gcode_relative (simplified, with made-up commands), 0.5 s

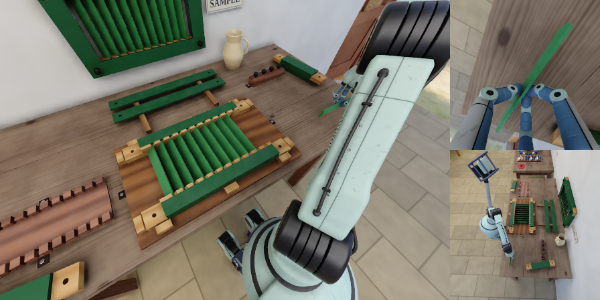R 188 -550 50, 0 1 -100, 99 -12 0, 4, tips 0 -13 146, 6 6 144, -6 6 144. Base. Head -37 56. Camera 34 167 518, 45 -33 -83, -60 -80 0

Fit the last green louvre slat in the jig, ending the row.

G91 G1 X39.7 Y98.0 Z17.3 A12.8 B6.5 C-25.2 S0.0
